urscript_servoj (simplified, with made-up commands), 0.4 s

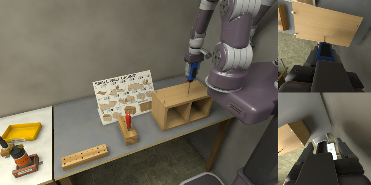R joints 15 7 50 94 0 29 -3, 379 -275 1178, -1 0 -100, -20 -98 0, 80. L joints -17 14 38 106 2 24 15, 359 93 1178, -2 -1 -100, 0 -100 1, 46. Torso joints 987. Base. Camera -353 691 1659, 77 -29 -57, -37 -93 -2
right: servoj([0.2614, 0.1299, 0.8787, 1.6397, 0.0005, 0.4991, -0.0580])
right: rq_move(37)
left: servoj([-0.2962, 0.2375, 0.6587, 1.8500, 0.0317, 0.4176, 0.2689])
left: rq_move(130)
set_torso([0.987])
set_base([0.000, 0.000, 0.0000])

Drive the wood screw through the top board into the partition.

right: servoj([0.2603, 0.1297, 0.8758, 1.6383, 0.0000, 0.5043, -0.0564])
left: servoj([-0.2939, 0.2579, 0.6706, 1.8413, 0.0395, 0.3982, 0.2561])
left: rq_move(156)
set_torso([0.986])
set_base([0.000, 0.000, 0.0002])
